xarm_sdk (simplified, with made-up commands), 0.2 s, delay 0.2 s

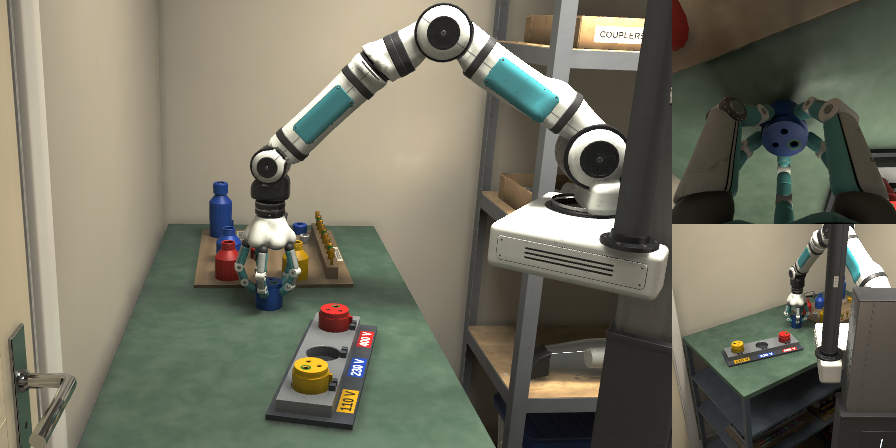R 598 274 45, 0 0 -100, -85 52 0, 51, tips 0 -32 146, 31 -11 147, 20 28 146, -20 27 146, -31 -11 146. Base. Camera -265 1391 581, 51 -81 -27, -84 -55 4
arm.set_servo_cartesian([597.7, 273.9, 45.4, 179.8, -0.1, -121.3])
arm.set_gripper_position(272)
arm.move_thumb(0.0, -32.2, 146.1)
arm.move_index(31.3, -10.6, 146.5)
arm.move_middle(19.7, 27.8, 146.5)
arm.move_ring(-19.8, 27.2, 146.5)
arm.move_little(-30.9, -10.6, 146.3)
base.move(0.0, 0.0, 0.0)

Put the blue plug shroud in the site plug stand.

arm.set_servo_cartesian([595.1, 274.5, 62.9, 180.2, 0.0, -124.8])
arm.set_gripper_position(191)
arm.move_thumb(0.0, -6.2, 133.1)
arm.move_index(-2.7, 1.4, 125.5)
arm.move_middle(-1.3, -2.2, 125.5)
arm.move_ring(2.5, -3.0, 124.4)
arm.move_little(4.0, 1.2, 124.3)
